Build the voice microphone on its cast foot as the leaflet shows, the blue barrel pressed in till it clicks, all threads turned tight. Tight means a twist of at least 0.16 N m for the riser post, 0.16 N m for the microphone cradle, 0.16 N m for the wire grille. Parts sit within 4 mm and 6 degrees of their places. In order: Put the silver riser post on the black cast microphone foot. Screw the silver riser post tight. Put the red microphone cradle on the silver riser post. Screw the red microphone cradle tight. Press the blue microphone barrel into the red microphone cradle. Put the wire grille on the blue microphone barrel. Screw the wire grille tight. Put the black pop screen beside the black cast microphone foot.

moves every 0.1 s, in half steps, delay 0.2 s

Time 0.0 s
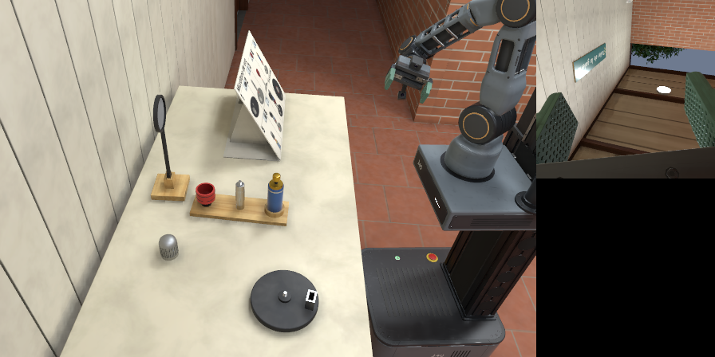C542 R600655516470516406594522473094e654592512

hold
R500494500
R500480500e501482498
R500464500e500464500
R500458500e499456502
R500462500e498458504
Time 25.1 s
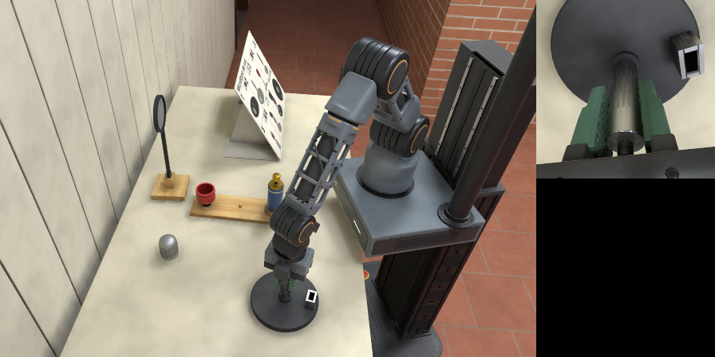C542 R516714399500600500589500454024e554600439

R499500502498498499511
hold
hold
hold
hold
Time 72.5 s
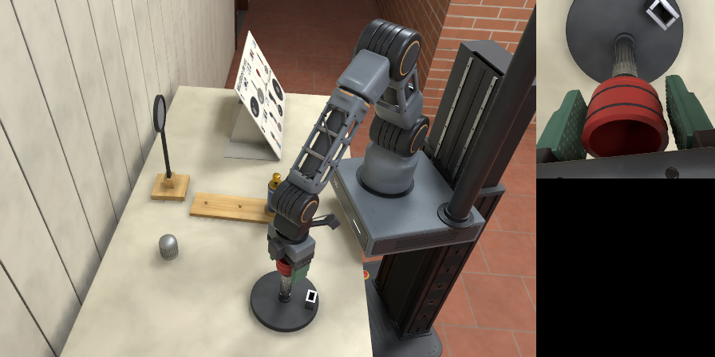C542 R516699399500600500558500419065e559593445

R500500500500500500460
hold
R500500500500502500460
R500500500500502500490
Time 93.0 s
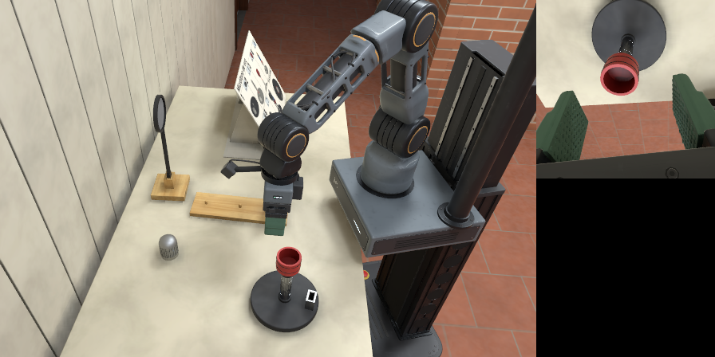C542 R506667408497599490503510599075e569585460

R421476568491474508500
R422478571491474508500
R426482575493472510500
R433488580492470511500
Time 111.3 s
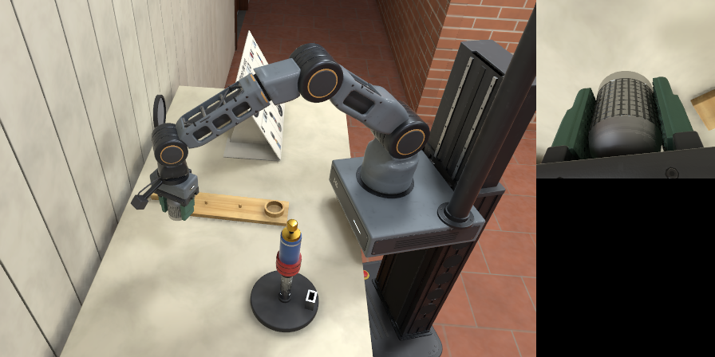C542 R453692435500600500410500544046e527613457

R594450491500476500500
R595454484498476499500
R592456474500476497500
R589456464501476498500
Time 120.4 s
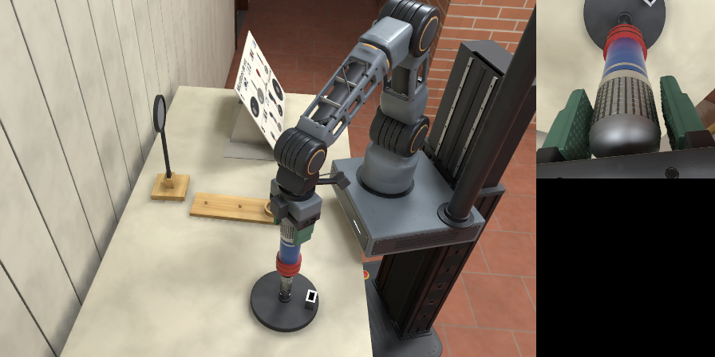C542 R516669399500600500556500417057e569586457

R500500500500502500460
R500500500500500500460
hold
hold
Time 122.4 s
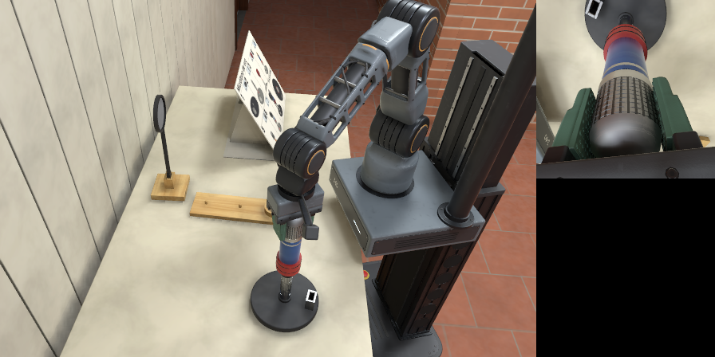C542 R516670400500600501404500472045e569586456

R498500499500610500500
R500500500499610502500
R500500500499610502500
R498500499500612500500
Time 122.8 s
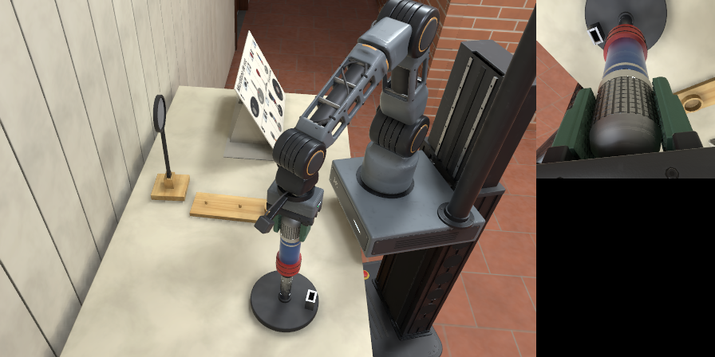C542 R516670400501600501415500553045e569586456

R498500499500612500500
R498500499500610500500
R499500502499610502500
R499500502499610502500
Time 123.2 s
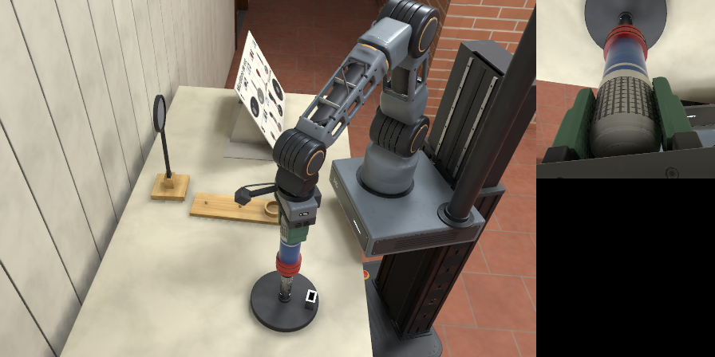C542 R516670399501600501482500598045e569586456

R498500499500610500500
R498500499500610500500
R499500502500612500500
R499500502500612500500
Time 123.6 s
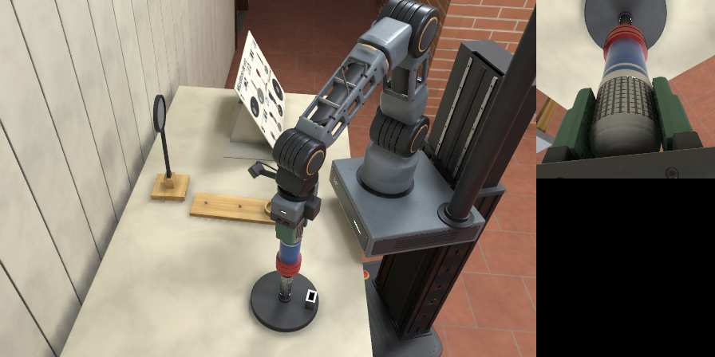C542 R516670399501600500561499579045e569586456

R500500500500610500500
R500500500500610500500
R499500502500610500500
R499500502500602500500
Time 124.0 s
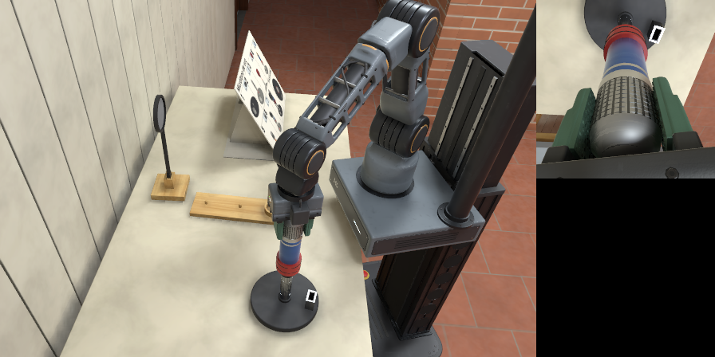C542 R516670399500600500600500508045e569586456

R500500500500564500500
R500500500500524500500
hold
hold
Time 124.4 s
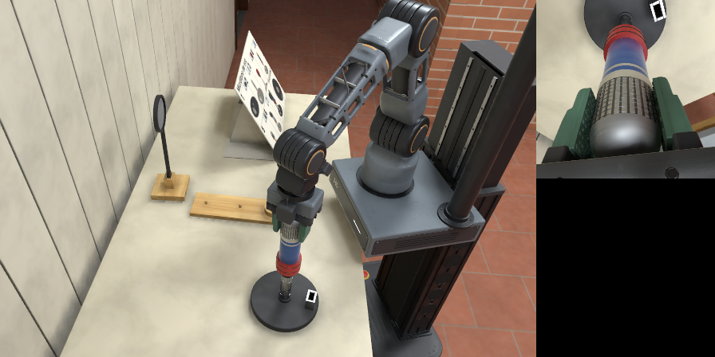C542 R516670399500600500587500451045e569586456

R500500500500500500511
hold
hold
hold
R500498500500492500500
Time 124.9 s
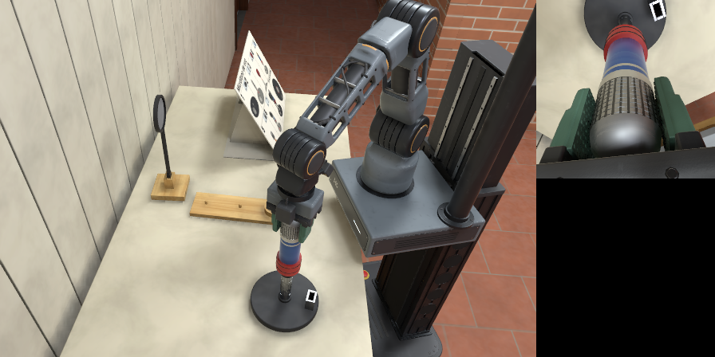C542 R516670399500600500586500450052e569586456

R500498500500452500500
R500500500500412500500
R500500500499394502500
R500500500499390502500
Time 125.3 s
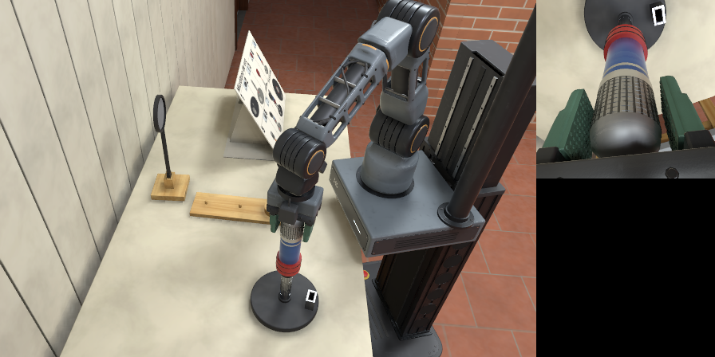C542 R516670399500600500596500472056e569586456

R499500502500390500500
R499500502500388500500
R500500500500390500500
R502500501499390502500
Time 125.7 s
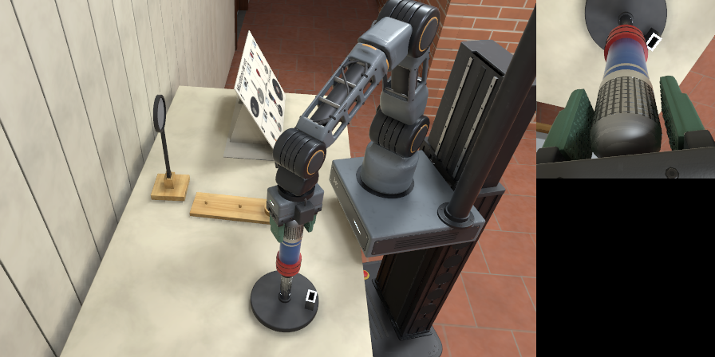C542 R516670400500600500585500552056e569586456

R500500500499390502500
R500500500502390501500
R500500500502390501500
R500500500500390500500
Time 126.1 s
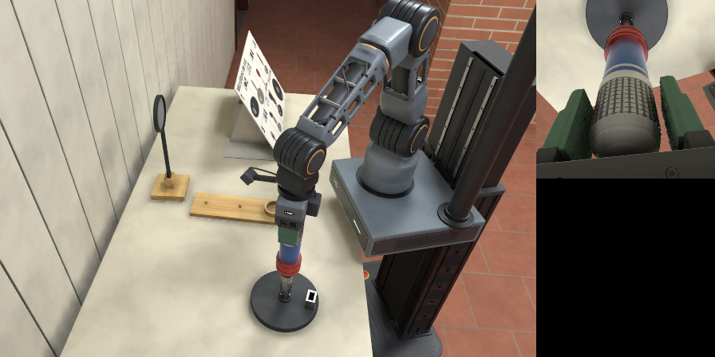C542 R516670400500600500519500598056e569586457

R500500500500390500500
R500500500500390500500
R500500500500390500500
R500500500499390502500
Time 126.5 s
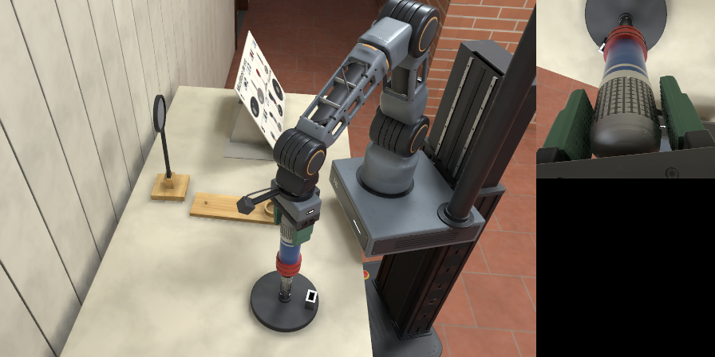C542 R516670399500600500440500580056e569586456

R500500500499388502500
R500500500500390500500
R500500500500390500500
R499500502500390500500
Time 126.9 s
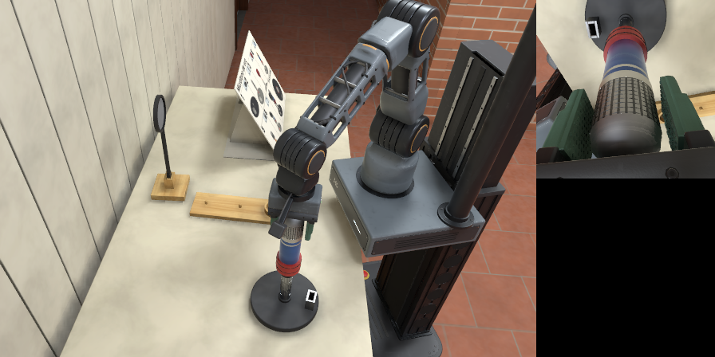C542 R516670399500600500400500509056e569586456

R499500502500390503500
R500500500499390502500
R501500498500390500500
R500498500500390500500
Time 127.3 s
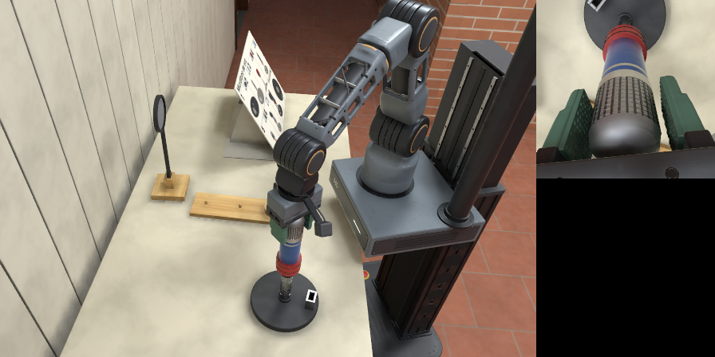C542 R516670400500600500427500432056e569586456

R500500500499390502500
R500500500499390502500
R500500500502390501500
R500500500500396500500
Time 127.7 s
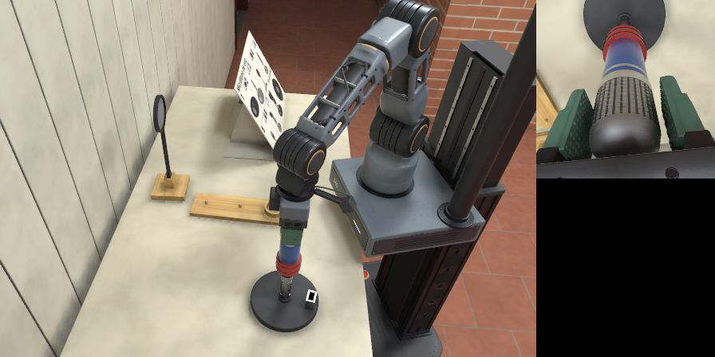C542 R516670399500600500501500400056e569586456

R500500500500436500500
R499500502500478500500
hold
R500500500500500500460
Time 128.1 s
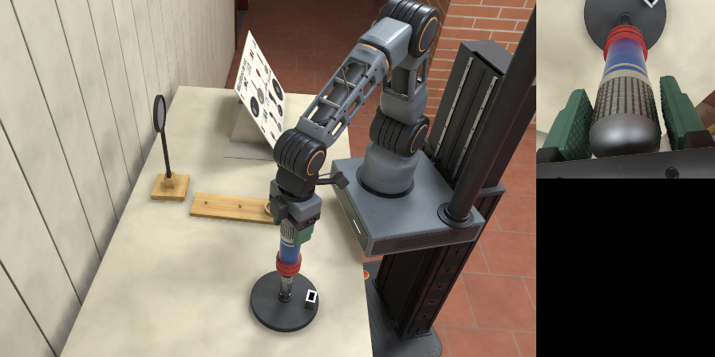C542 R516670399500600500557500418056e569586456

R500498500500502500460
R500498500500502500460
R500500500500500500460
R500500500500500500460
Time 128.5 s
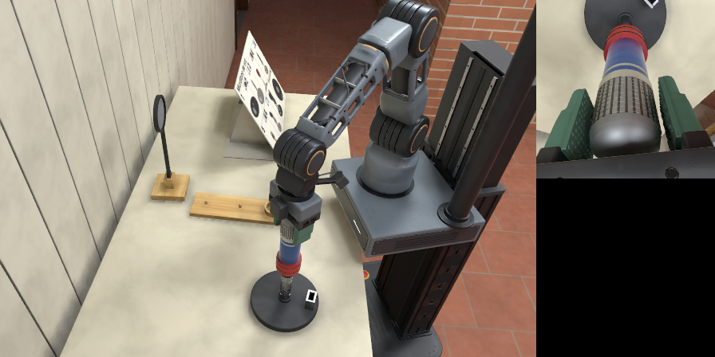C542 R516670399500600500557500418049e569586456

R500500500500500500490
R500500500500508500490
R500500500500546500490
R500500500500588500500
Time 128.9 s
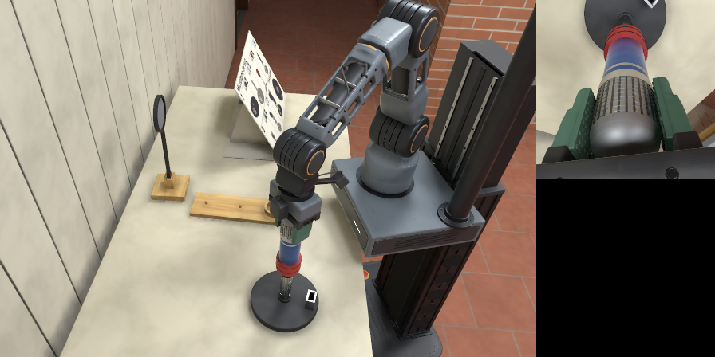C542 R516670399500600500557500418045e569586456

R500500500500606500500
R500500500500610500500
R500500500500610500500
R500500500500610500500
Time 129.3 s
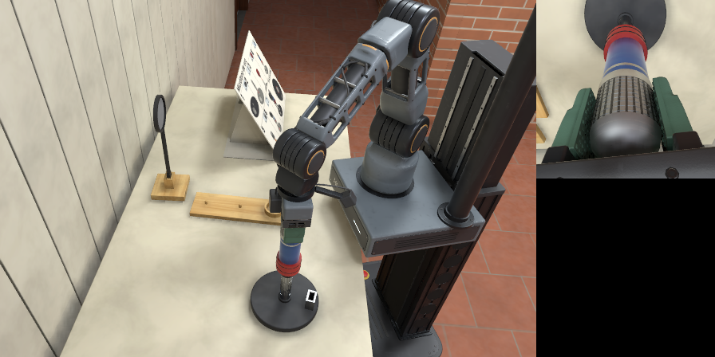C542 R516670399500600500496500400045e569586456

R500500500500610500500
R500500500500610500500
R500500500500610500500
R500500500500612500500
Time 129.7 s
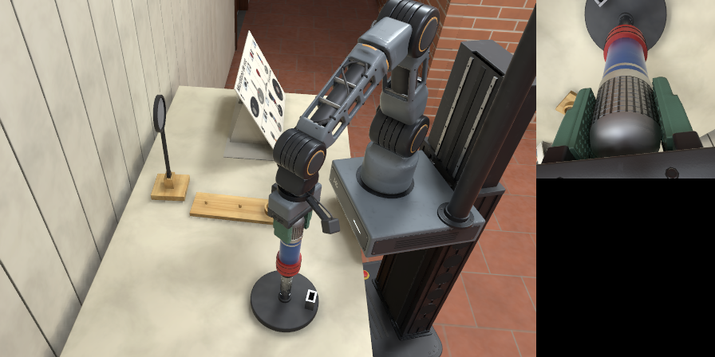C542 R516670400500600501423500436045e569586456

R500500500500612500500
R500500500500610500500
R498500499500610500500
R498500499500610500500
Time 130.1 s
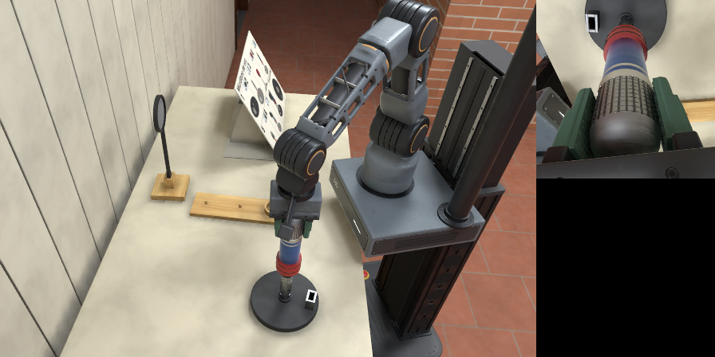C542 R516670400500600500401500514045e569586456

R500500500500610500500
R500500500500612500500
R498500499500610500500
R498500499500610500500
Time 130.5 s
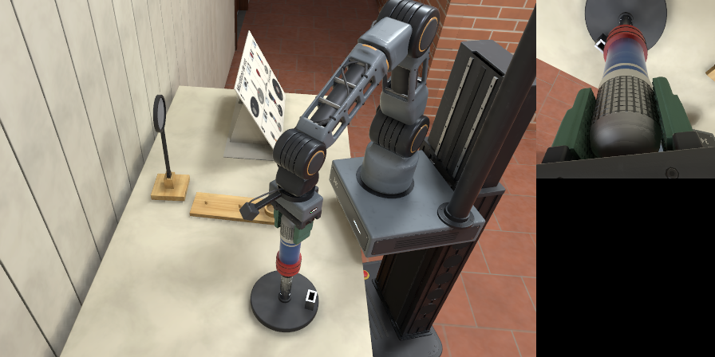C542 R516670400500600500444500583045e569586456

R500500500500610500500
R500500500500612500500
R499500502500612500500
R499500502500610500500
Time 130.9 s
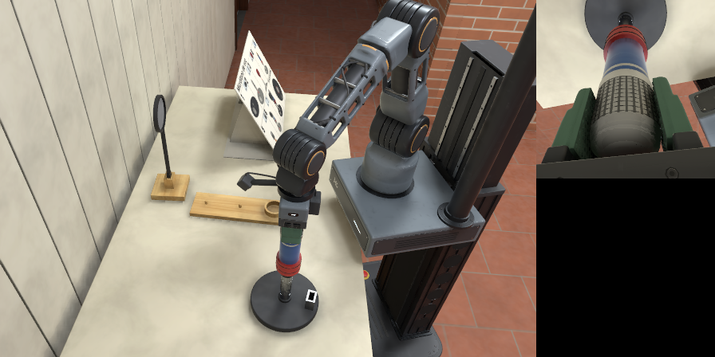C542 R516670399500600500524499597045e569586456

R500500500500610500500
R500500500500610500500
R499500502500610500500
R499500502500612500500
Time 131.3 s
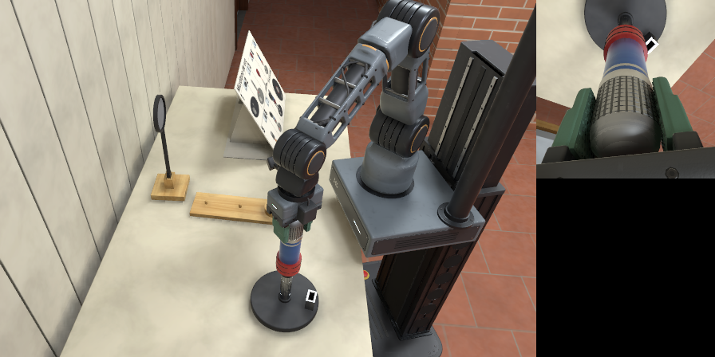C542 R516670399500600500588500547045e569586456

R500500500500612500500
R500500500500602500500
R500500500500564500500
hold
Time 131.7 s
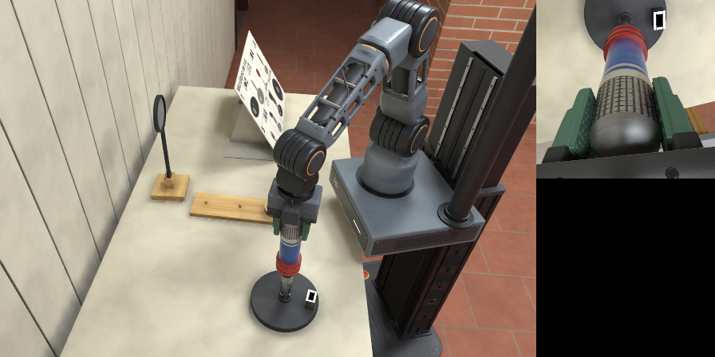C542 R516670399500600500594500467045e569586456

hold
hold
R500500500500500500511
hold
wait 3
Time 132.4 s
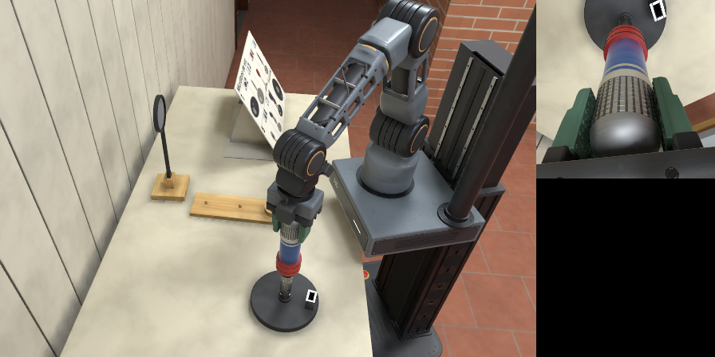C542 R516670399500600500586500450045e569586456

hold
R500500500500476500500
R500500500499432502500
R500500500499402502500
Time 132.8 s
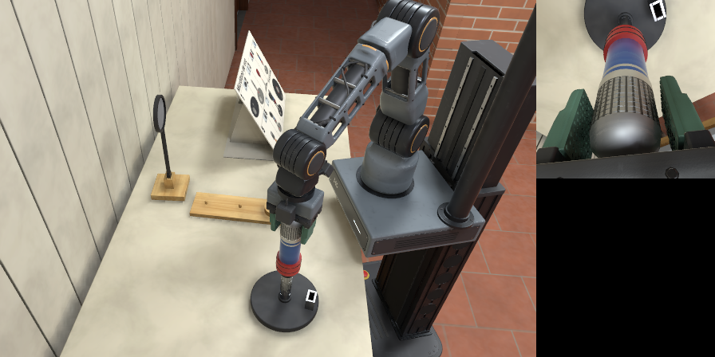C542 R516670399500600500588500452056e569586456

R499500502500394500500
R499500502500392500500
R500500500500392500500
R502500501500392500500
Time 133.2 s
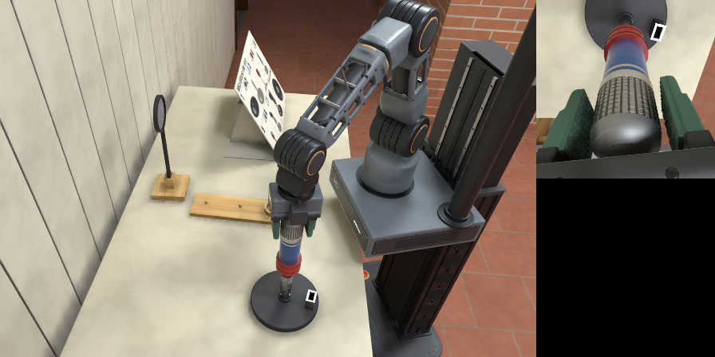C542 R516670399500600500598500521056e569586456

R500500500500392500500
R500500500499394502500
R500500500499392502500
R500500500500392500500
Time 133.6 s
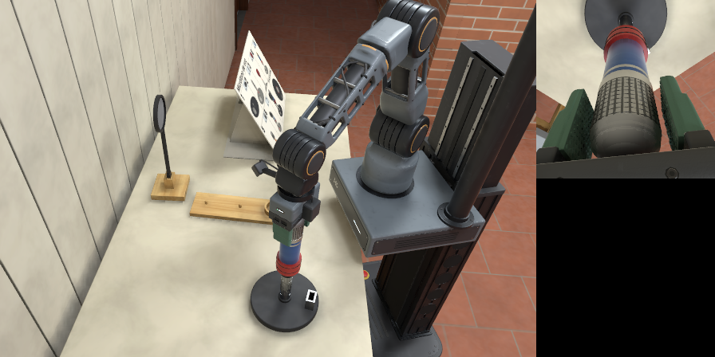C542 R516670399500600500552500586056e569586456

R500500500502392501500
R500500500502394501500
R500500500500392500500
R500500500500392500500
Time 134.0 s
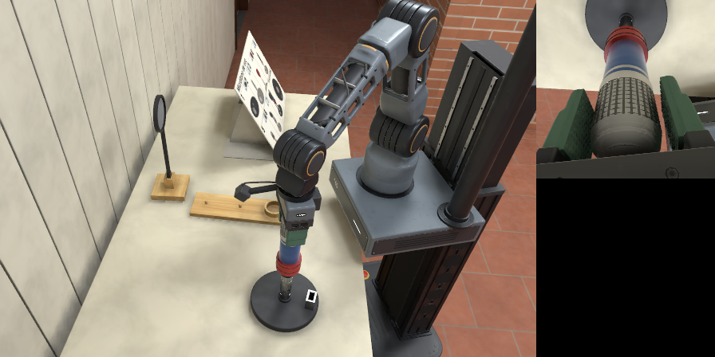C542 R516670399500600500473500596056e569586456

R500500500499394502500
R500500500499394502500
R500500500500392500500
R499500502500392500500
